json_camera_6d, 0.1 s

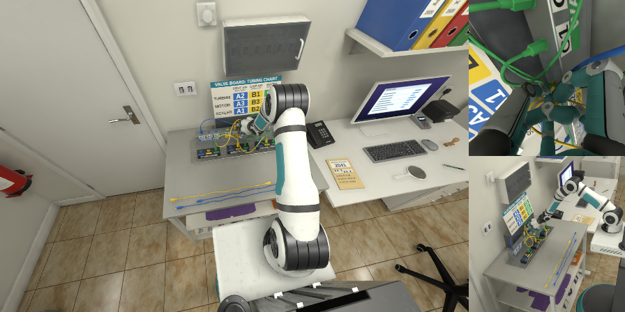R 58 -197 1102, -27 -20 94, -85 50 -14, 14, tips 0 -4 144, 26 -8 108, 16 21 108, -6 14 146, 20 7 93. Base. Camera 1732, 0 -59 -81
{"arm": {"position": [0.058, -0.197, 1.102], "rotation": [0.446, 0.841, 0.306, -0.853, 0.502, -0.138], "gripper": 0.014, "thumb": [0.000, -0.004, 0.144], "index": [0.026, -0.008, 0.108], "middle": [0.016, 0.021, 0.108], "ring": [-0.006, 0.014, 0.146], "little": [0.020, 0.007, 0.093]}, "base": [0.000, 0.000, 0.000]}

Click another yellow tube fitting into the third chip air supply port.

{"arm": {"position": [0.057, -0.196, 1.104], "rotation": [0.447, 0.841, 0.304, -0.853, 0.503, -0.139], "gripper": 0.014, "thumb": [0.000, 0.014, 0.131], "index": [0.026, -0.008, 0.109], "middle": [0.016, 0.022, 0.108], "ring": [0.001, -0.005, 0.134], "little": [0.020, 0.007, 0.094]}, "base": [0.000, 0.000, 0.000]}
